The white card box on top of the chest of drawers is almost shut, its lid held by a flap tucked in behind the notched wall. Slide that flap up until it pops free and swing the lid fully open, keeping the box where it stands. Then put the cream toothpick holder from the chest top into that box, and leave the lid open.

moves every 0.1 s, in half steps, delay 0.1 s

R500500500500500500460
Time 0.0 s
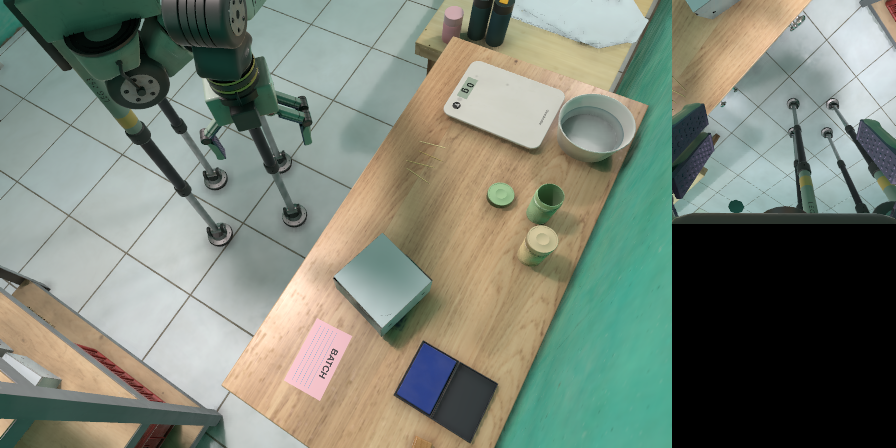C565 R456647352500600500403500476120e463621435

R505510496497496498460
R511526491489492495460
R521542487481488489460
R527552482476484486460
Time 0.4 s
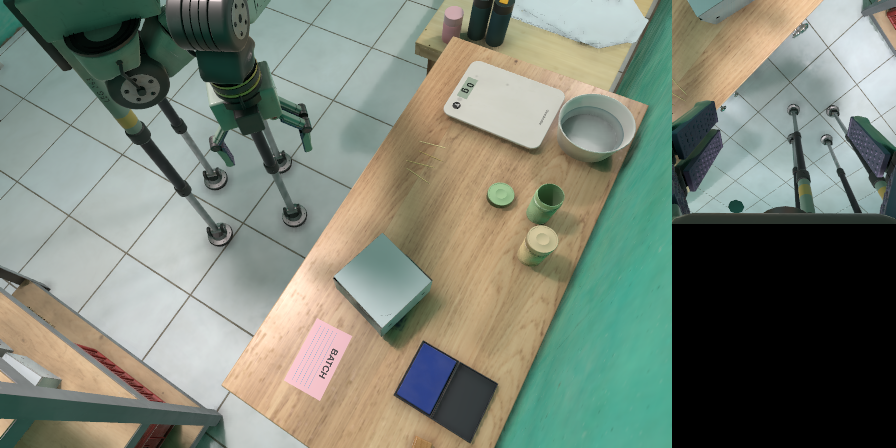C565 R457650350502600495404501473104e463622436

R532556478473480487460e498542542
R534558475471480485460e497544544
R534556477471480485460e495546543
R532558478471480485460e495548540
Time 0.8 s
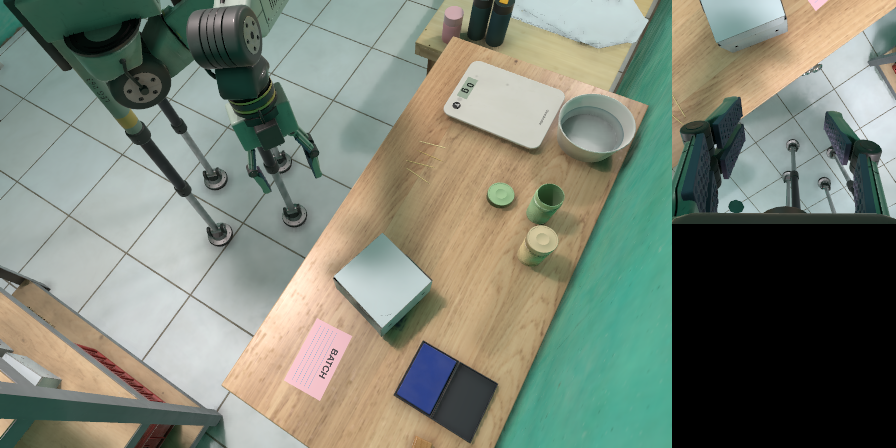C565 R465663345516596476409504458063e463633446

R529562481472480484460
R526564483471480483460
R523564484471480483460
R522562481471480485464
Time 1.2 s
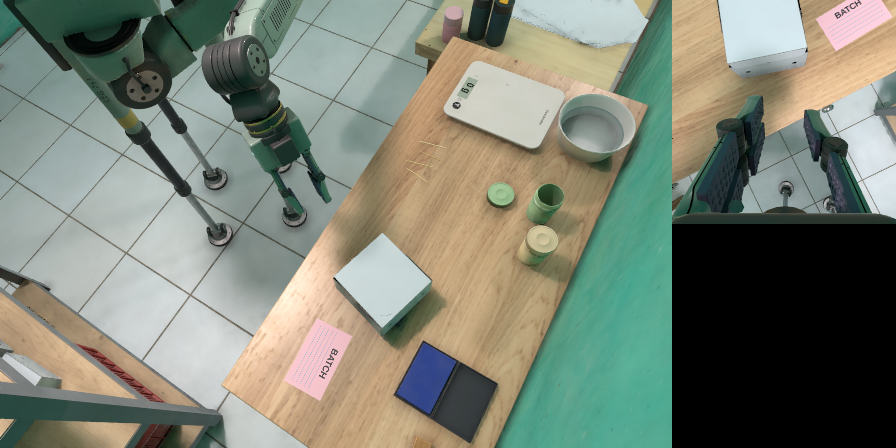C565 R470675342529588462416505446031e462641451

R523560477471480485500e496556521
R524558475471482485500e496554514
R521550476479486488500
R519542479488492492500
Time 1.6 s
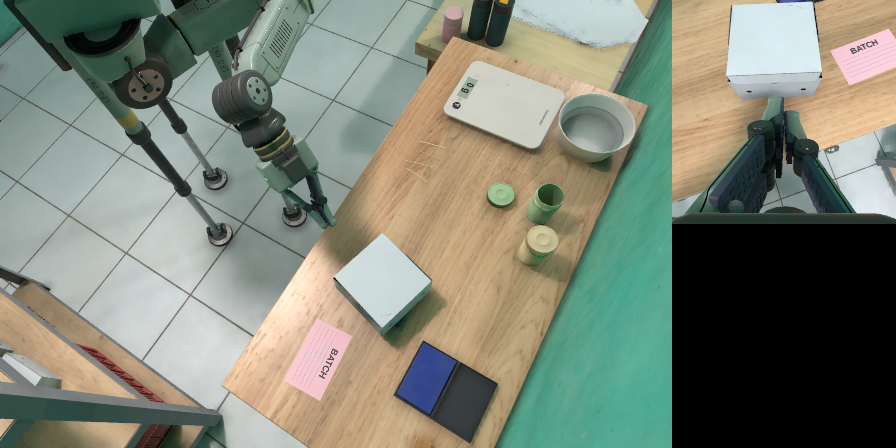C565 R475687337543576451424501435000e461653455

R513530485495496497500
hold
hold
hold
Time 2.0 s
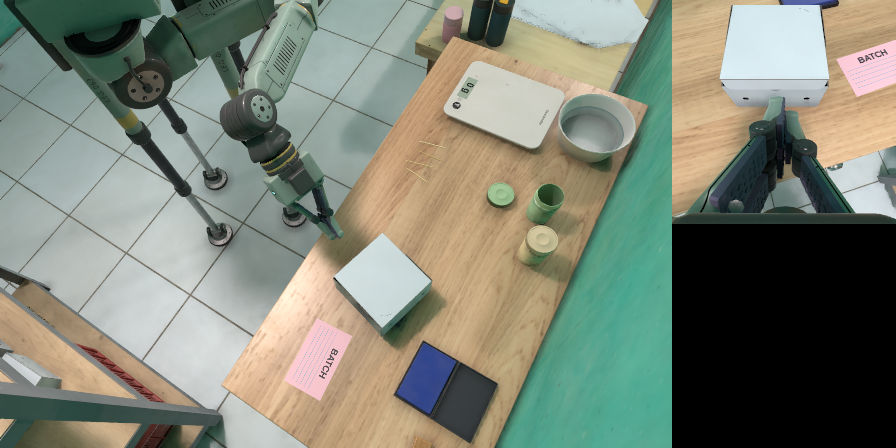C565 R477692335546573450426500433000e463658454

R503504499498500499500
R509526497493500496500
R515548496489498491500
R517562492486498488500e485566512
R515560488486500486500e483564510
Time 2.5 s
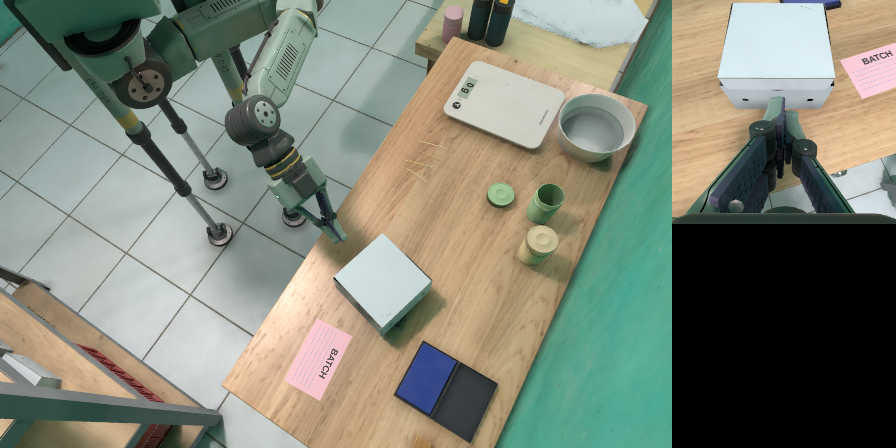C565 R479698334549569446426500432000e461667456

R514548483486500486500
R515534481486500488500
R517516482491500492500
R513506487
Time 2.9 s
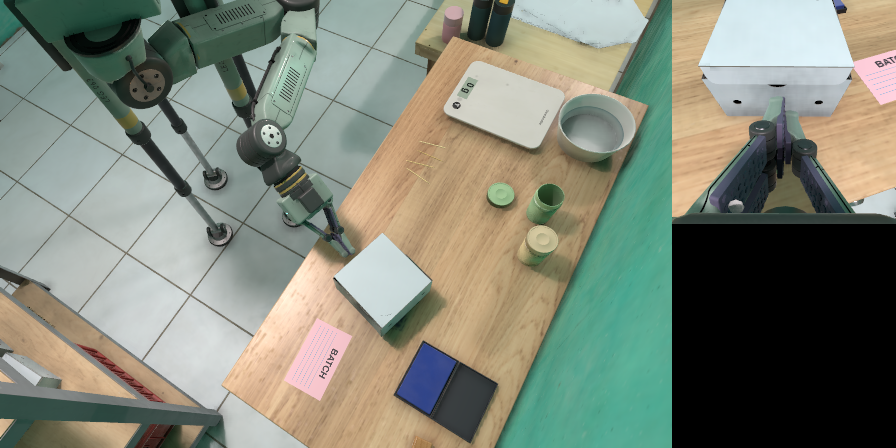C565 R482707331554559441426500432000e459677457

R506496492
R505490496
R504486498
R501486498
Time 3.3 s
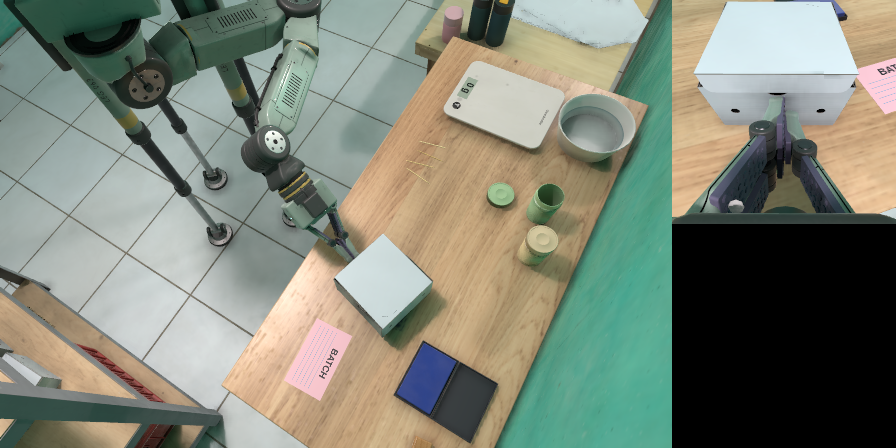C565 R484706329555558440426500432000e459678455

R501486498
R501484498
R501484498
R501484498
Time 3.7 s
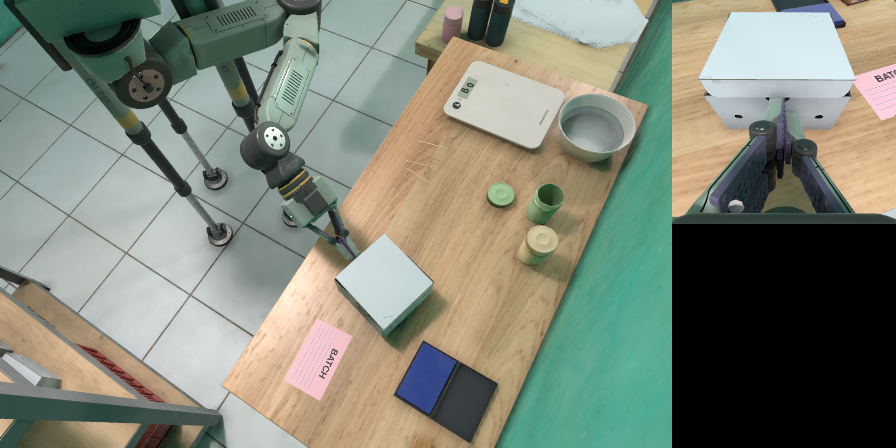C565 R484703329555558440426500432000e460676455

R504494498
R505502496
R504490493
R504470493e509476497
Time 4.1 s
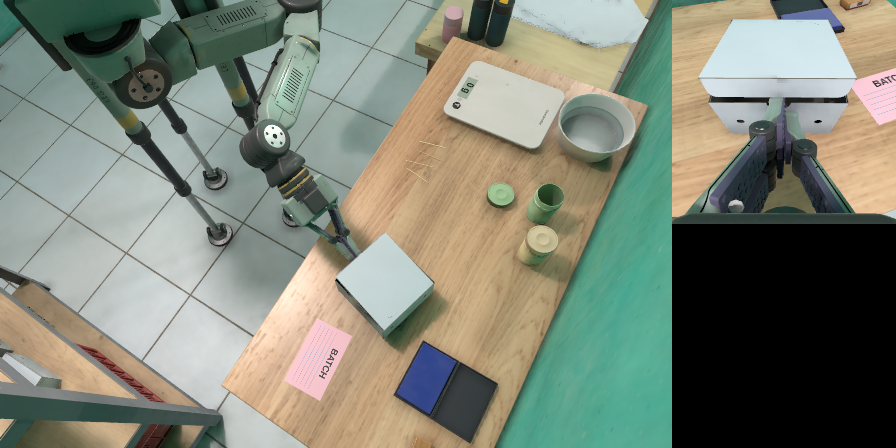C565 R485702328555558440426500432000e461675454

R502472497
R501490498
hold
hold
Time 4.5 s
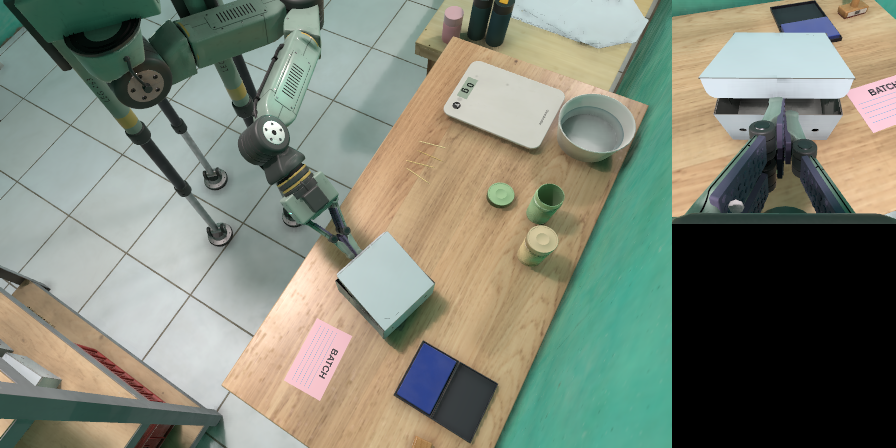C565 R485698327555558440426500432000e462672453

R502506497
R503510492
R507496490
R508472491
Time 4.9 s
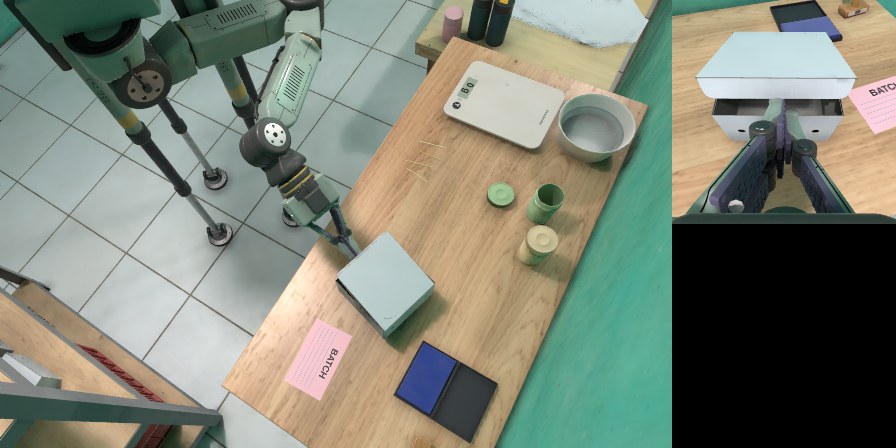C565 R486699326555558440426500433000e463673452

R511454491502498504500
R512448489507498507500e521444480
R517446482512500511500e524426468
R523440477517500514500
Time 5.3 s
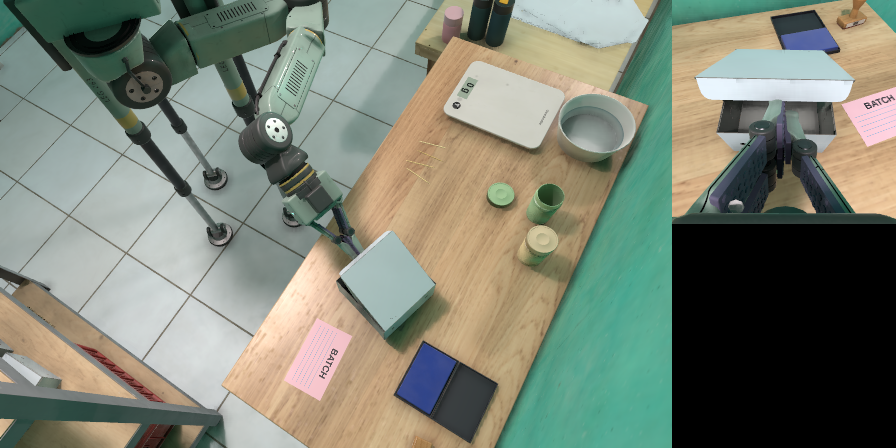C565 R488691324554560441427500432000e465667449

R528438468519500518500
R536444461519500518500
R542448456521500519500
R545456451521500519500
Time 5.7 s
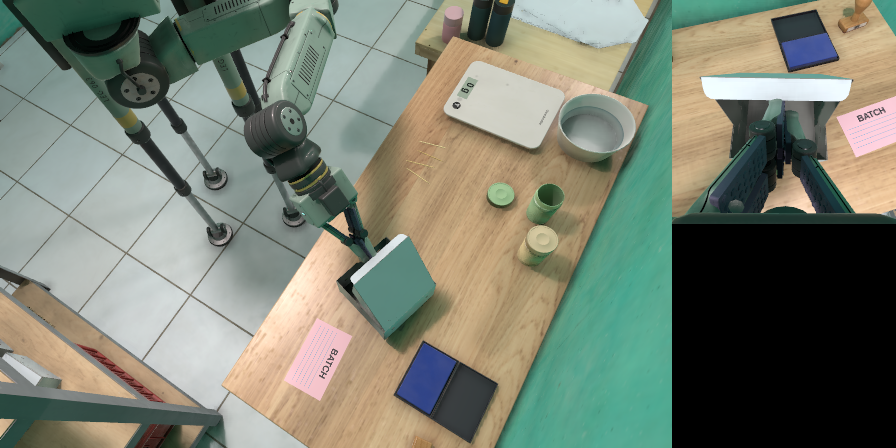C565 R493679318547573450427500432000e471651437

R547464447521500519500e516454407
R551474445521500519500e512460400
R550486447519500518500e506470401
R548494450516498516500e503480406
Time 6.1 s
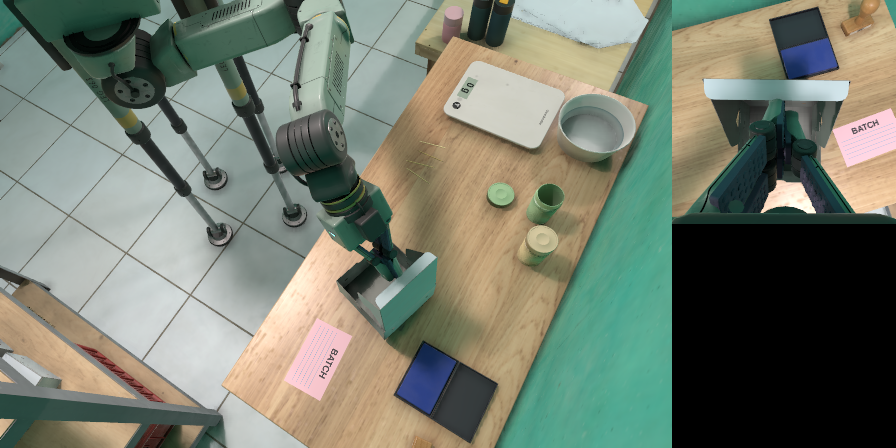C565 R504671306533587464426500432000e474640413

R539500459514498512500
R529502471511500509500
R512500489
R499494504
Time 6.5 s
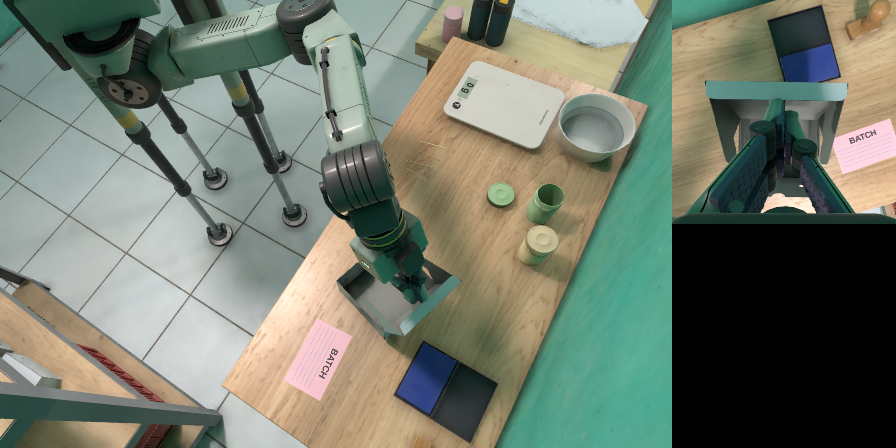C565 R511671298525593472426499432000e474638399

hold
R498496503
hold
hold
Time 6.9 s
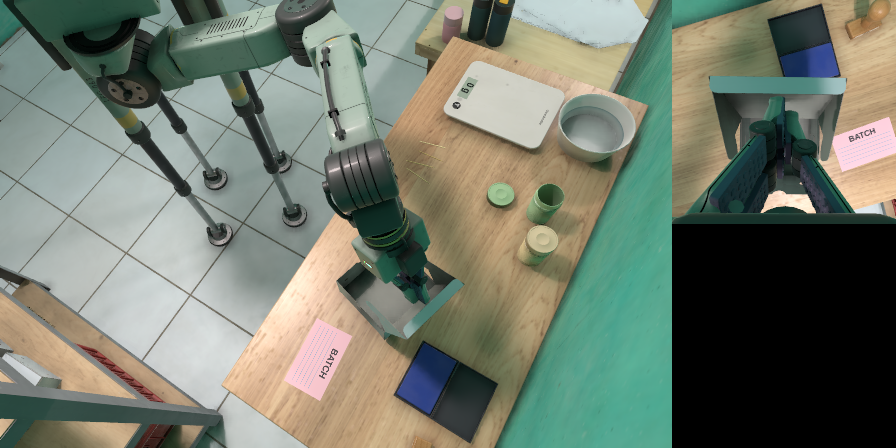C565 R511670299525593472426500432000e474638401

R509482516500498500540
R519464532500494500540
R540458551501482498540
R554468560499472497540e494476527
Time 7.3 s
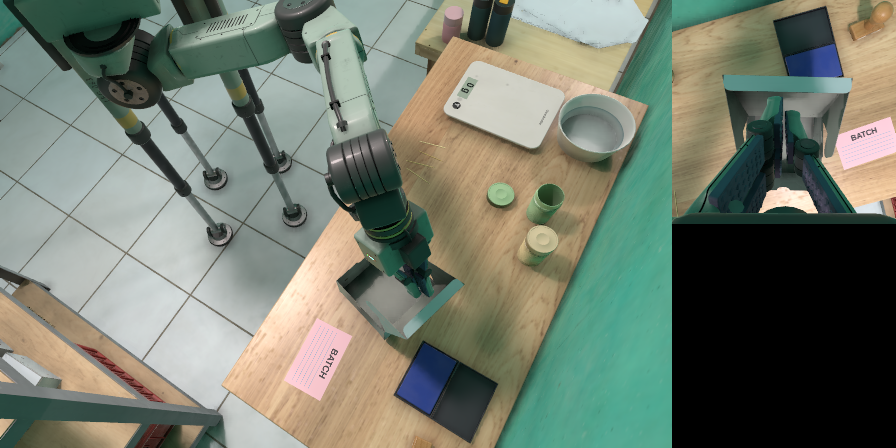C565 R512666302526593473428500431004e474637402

R566480566499466497540e494480530
R571492567498464499540e495490528
R574508559498464499538e500498514
R575526550499464497500e502508508
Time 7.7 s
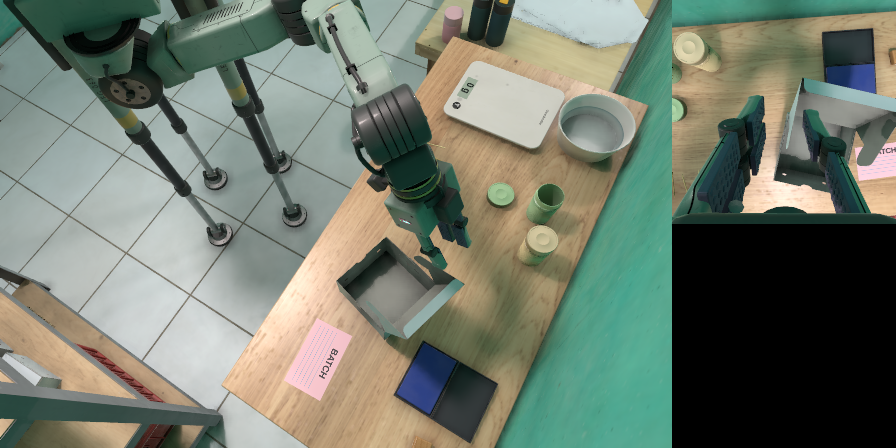C565 R527662317533592479447500415043e473633409

R576540544499464497500e506516499
R575550536499464497500e506518487
R576556530499464497500
R573556525501464496500
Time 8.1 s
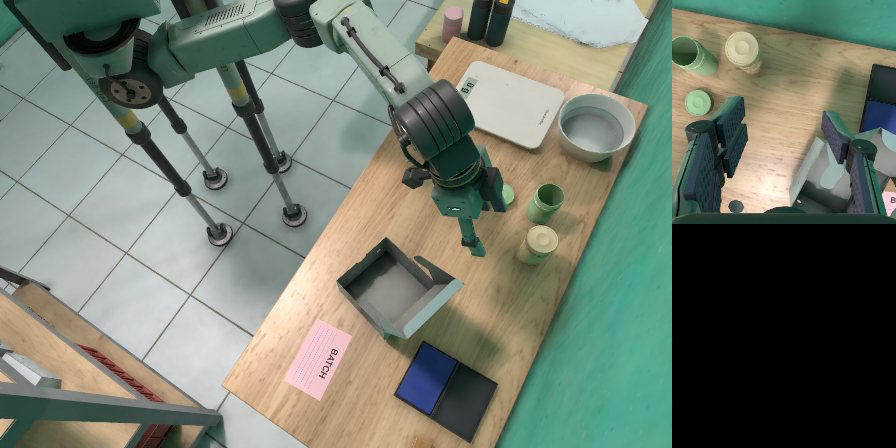C565 R543670325538592488471500404068e474637407

R568556521501466496500
R564558519499468497500
R550552512499478497500
R533540505499490497500
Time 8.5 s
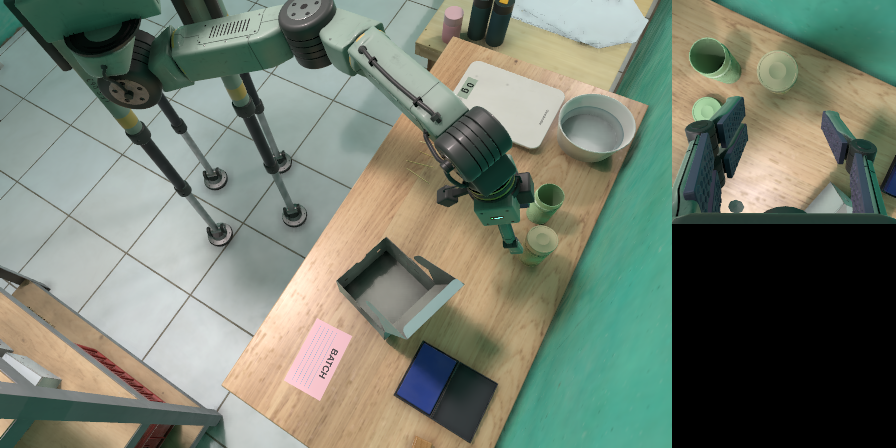C565 R555680329541591497491500400068e475642401

R514522500
hold
hold
R500500500
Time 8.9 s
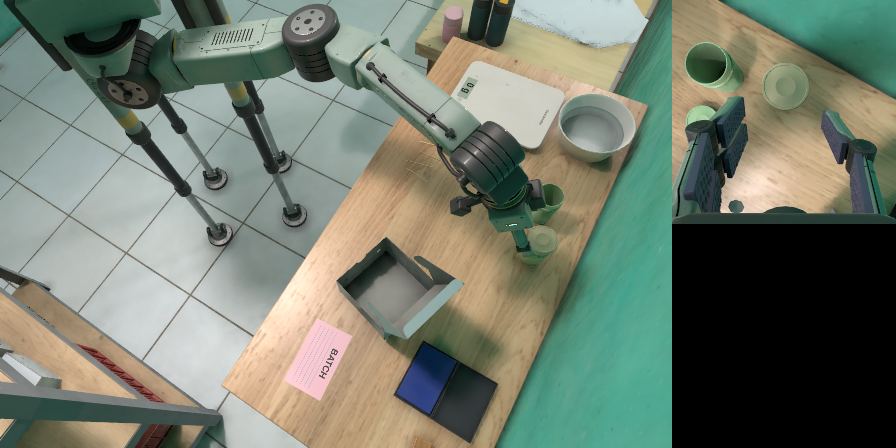C565 R559686330542591498496500400068e475645398

R503504499
R513524499e500506493
R523548498e502516482
R533568498
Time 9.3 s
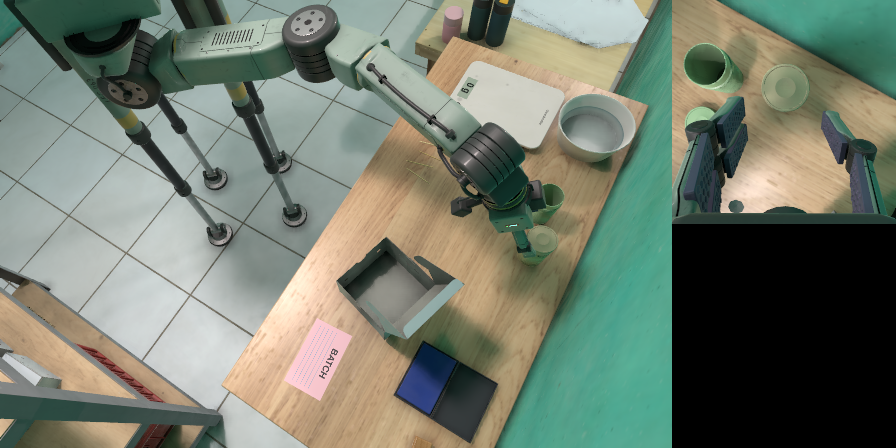C565 R560687330542591498496500400068e475645398

R536574497
R534576499
R532568500
R526556498
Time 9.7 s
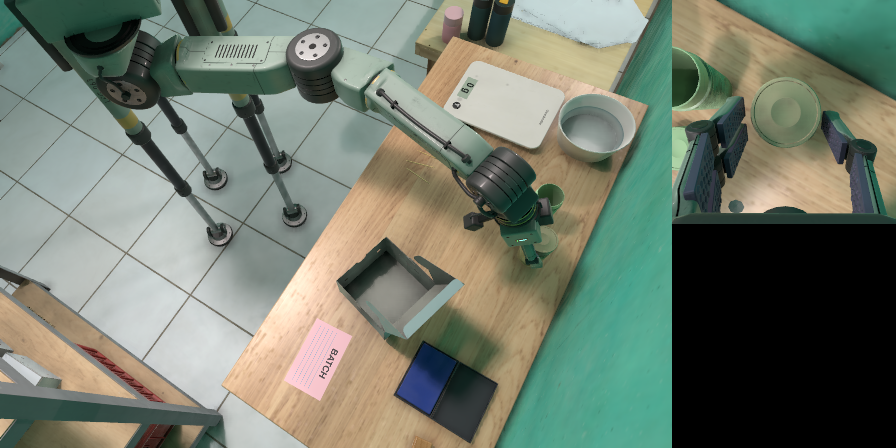C565 R567702330542591498496500400068e475653392

R518540498
R510520499
hold
hold
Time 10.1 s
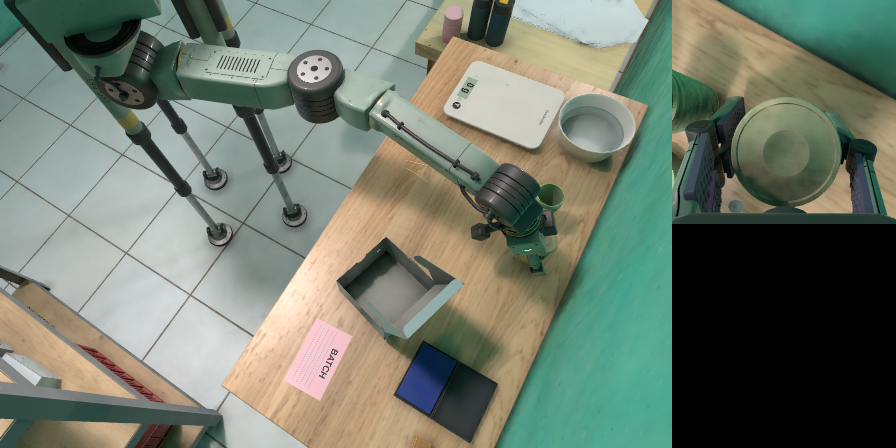C565 R571711329542591498496500400068e475658386

hold
R500500500500500500470
hold
R500500500
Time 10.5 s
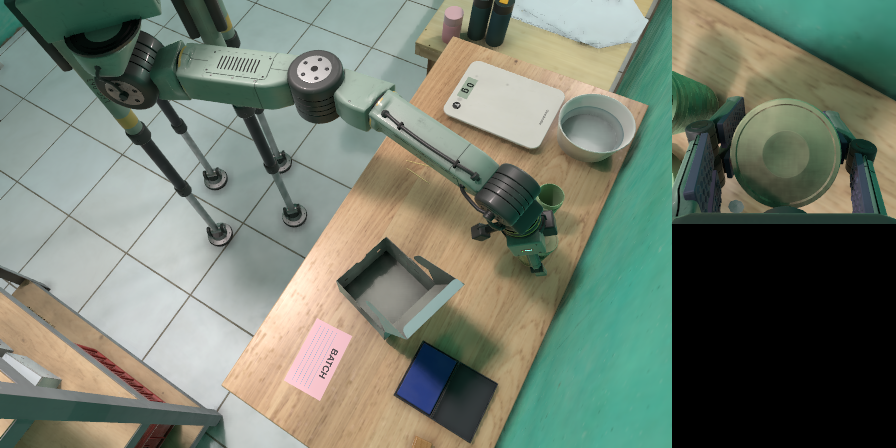C565 R571711329542591498496500400067e475658387

hold
hold
hold
hold
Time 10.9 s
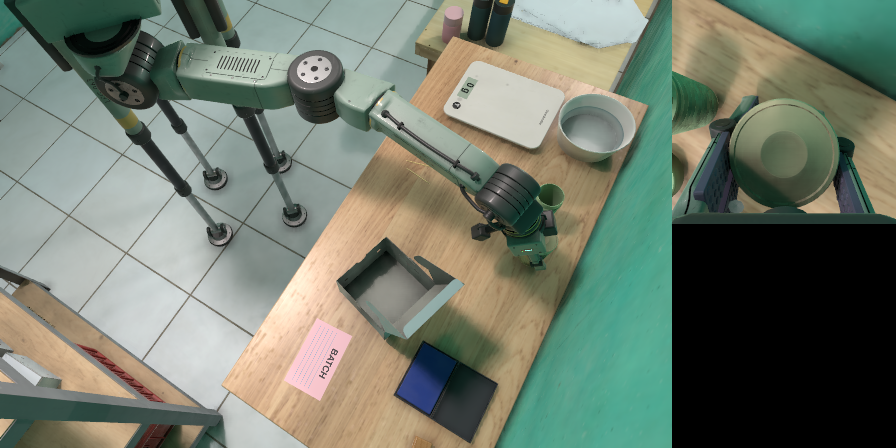C565 R571711329542591498496500400043e475658387

hold
R497496501500500500492
R483474503
R466450508e508468556
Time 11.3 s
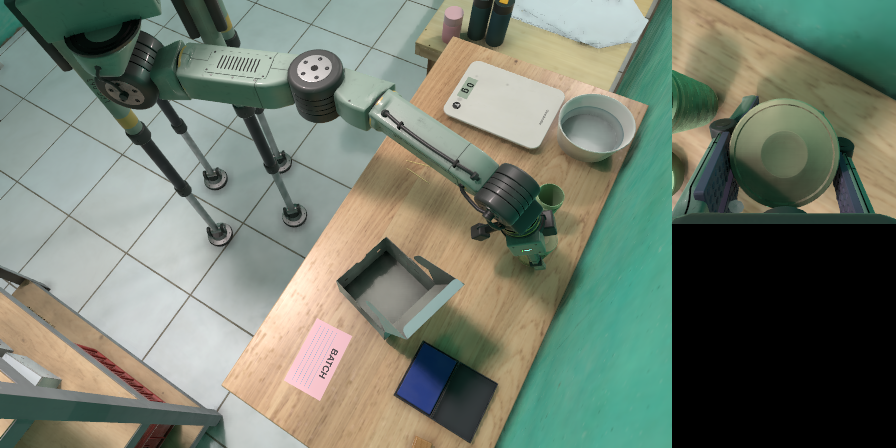C565 R571710329542591498496500400043e475658387

R439436515e507460587
R415438523e503460603
R400446524501508503500e496466606
R393450522501514503500e491466595
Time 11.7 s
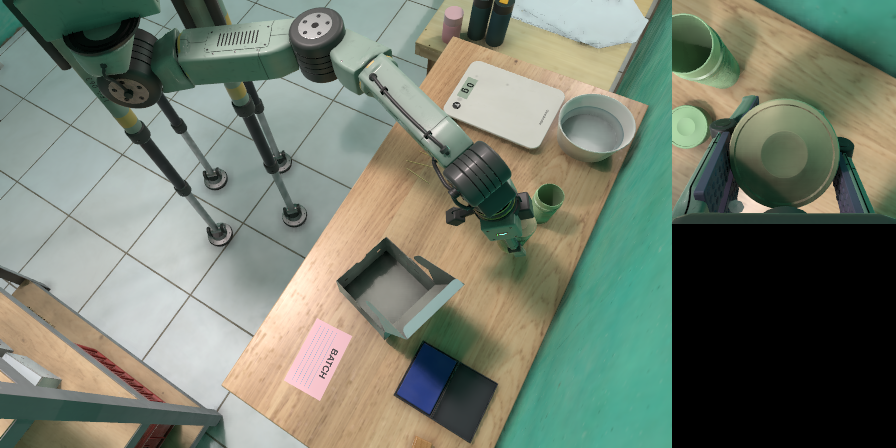C565 R557698333543590498495500400043e476651403

R388458519501518503500e486470589
R391460516501520503500e484474578
R385462510501520503500e484474564
R386464501501518503500e485480548
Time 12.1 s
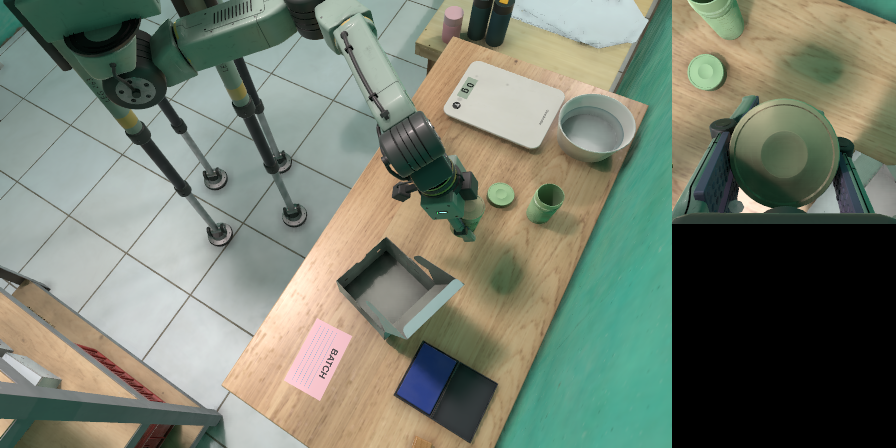C565 R532688337543590492481500402043e473643426

R385466488501518503500e488482533
R392468474501520503500e492480512
R399474449501520503500e500480486
R415484426501520503500e508486455
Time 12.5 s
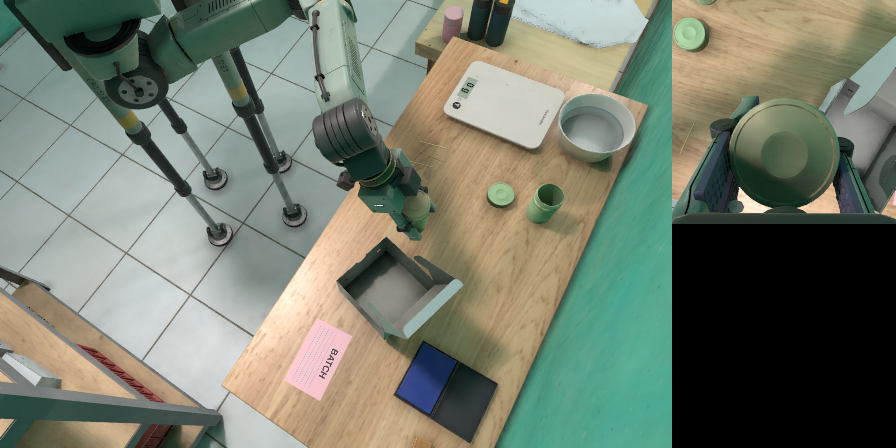C565 R510682332541590486468500405043e471639429

R443504406501520503500e515496431
R469522402499518502500e517510425
R490538428500514500500
R499542458498510499500
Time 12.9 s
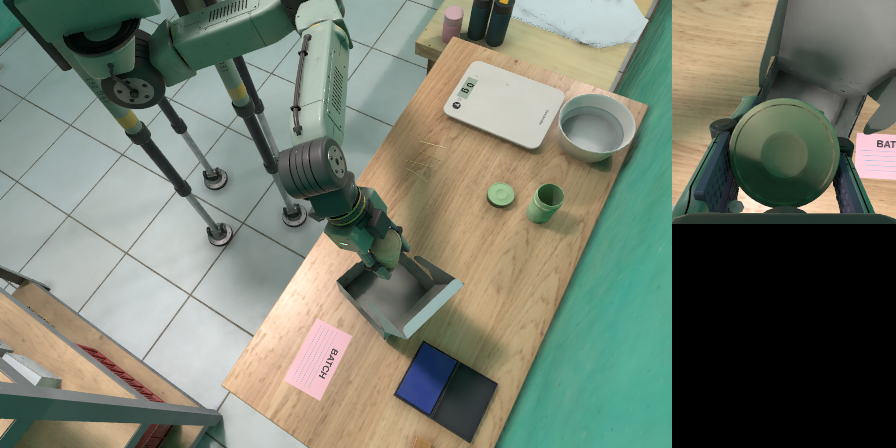C565 R502684316538591482458500409043e474639418

R501528484498506499500
hold
hold
hold
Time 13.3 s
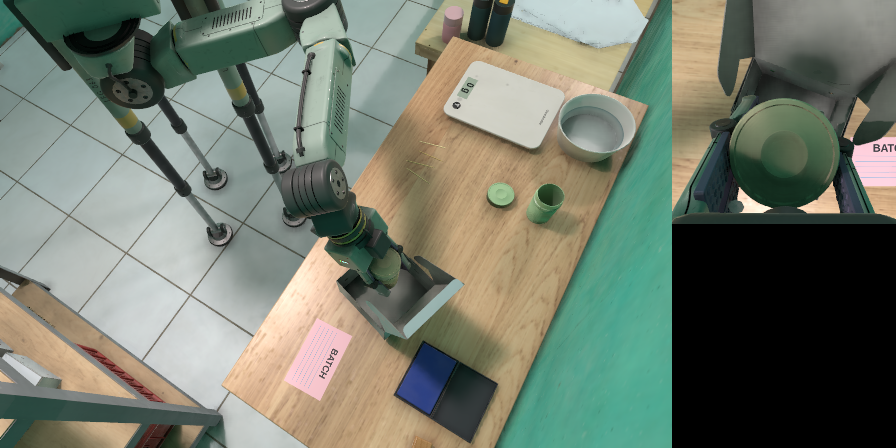C565 R502689312538590481454500411043e475643414

hold
hold
R500524500
R500548500
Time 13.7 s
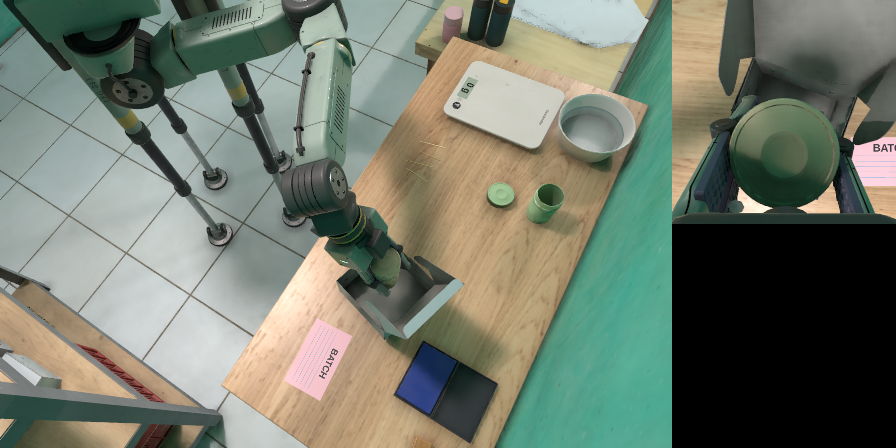C565 R502689312538590481454500411043e475643414

R498568499e504532501
R498572499e503528502
R500566500
R500556500
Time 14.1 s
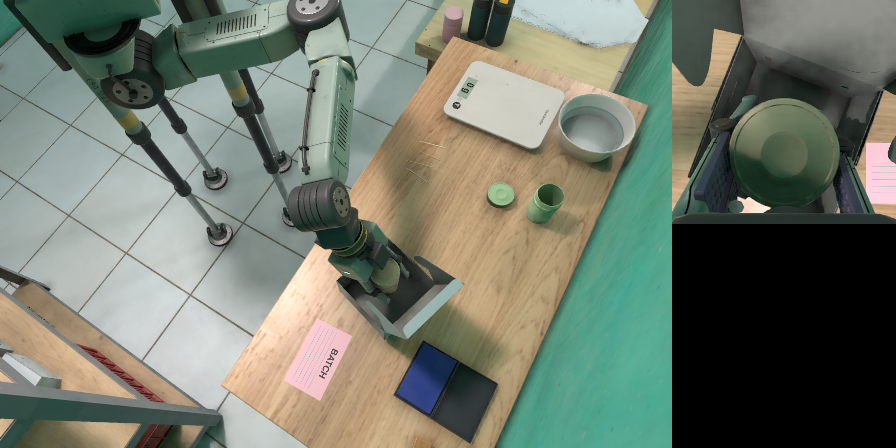C565 R502703312538591481454500411043e476648414

R500542500
R500526500
R500512500
hold
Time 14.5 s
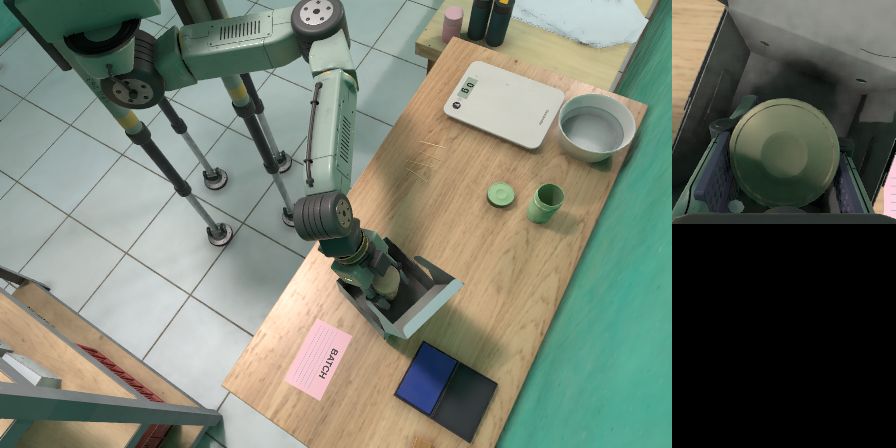C565 R502711312538590481454500411043e476653414

hold
R500500500500500500518
hold
hold
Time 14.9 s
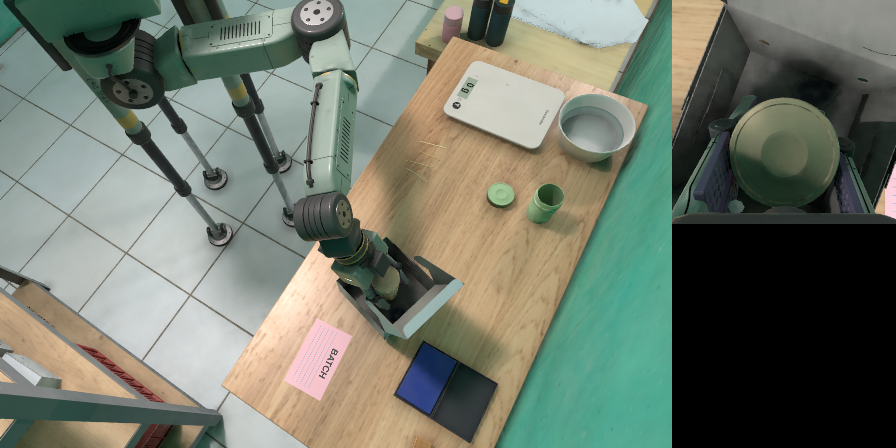C565 R502711312538590481454500411046e476653414

hold
hold
hold
R499496502
R495476504
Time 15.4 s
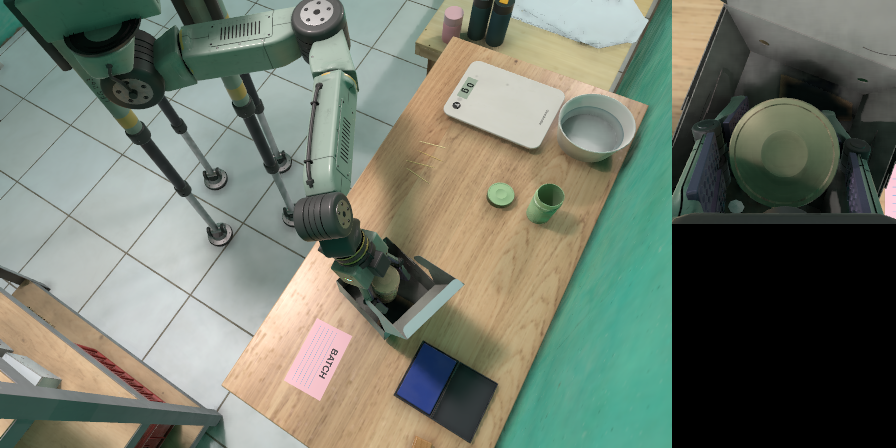C565 R502711312538590481454500411061e476653414

R491452506e497468505
R487430506
R484418509
R479412513
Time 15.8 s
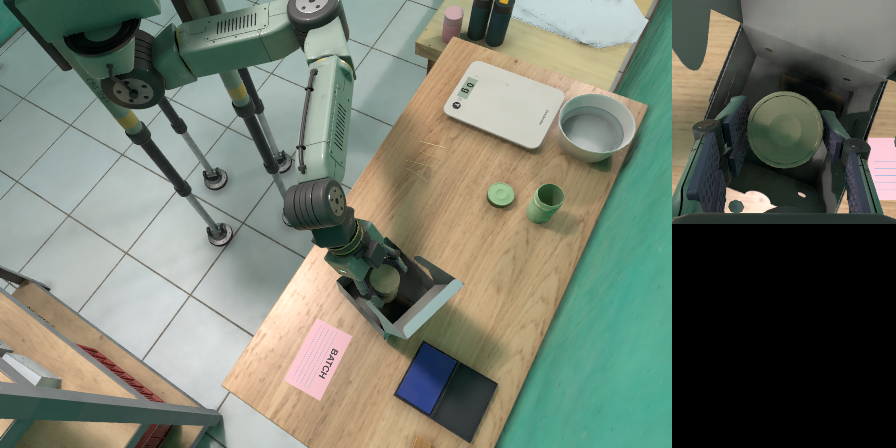C565 R500700313538590481454500411061e476648415

R479412517e490452515
R476416522e488450518
R474424528
R476442525
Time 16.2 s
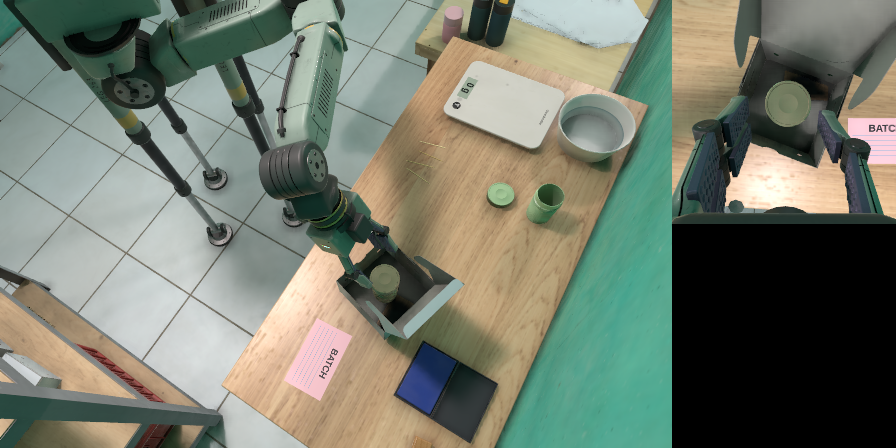C565 R495682317538590480454500411061e474639418

R483458518
R492478509
hold
hold
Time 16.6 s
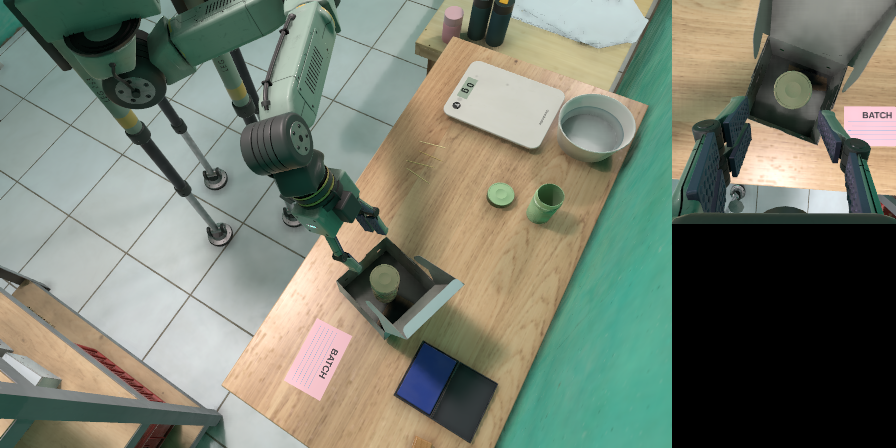C565 R492675321538590480454500411061e472635421

hold
hold
hold
hold
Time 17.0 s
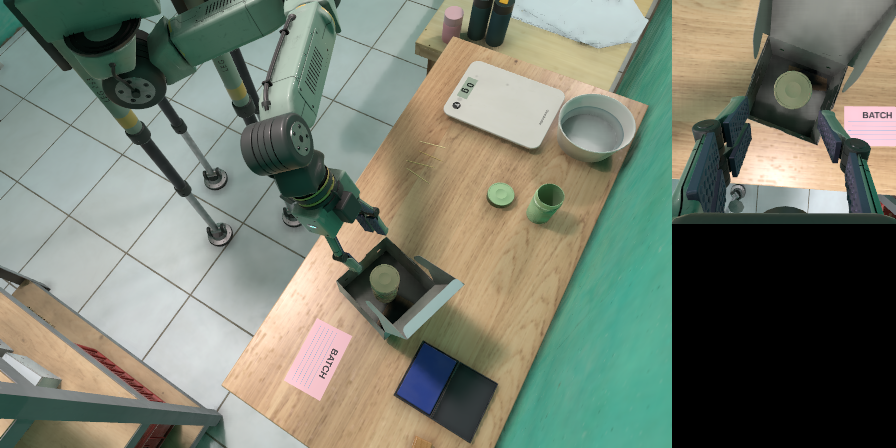C565 R492675320538590481454500411061e472635421

hold
hold
hold
hold
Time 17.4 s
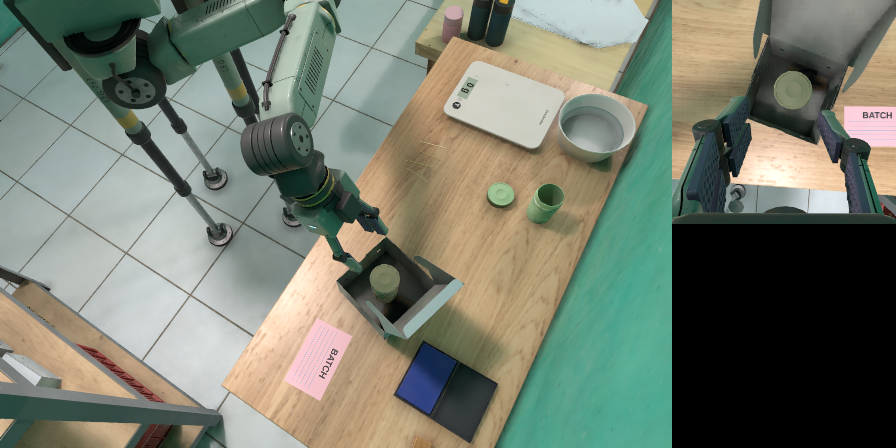C565 R492675320538590481454500411061e472635421

done
